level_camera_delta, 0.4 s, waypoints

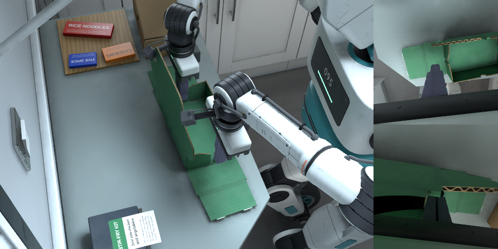R -12 972 812, 1 100 -2, -34 3 94, 2. L 78 902 570, -4 99 10, -34 -10 94, 0. Base. Camera 1931, 0 81 59, 100 0 0

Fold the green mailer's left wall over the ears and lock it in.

R498504503489500496498 L530501414530500510501 B500500500
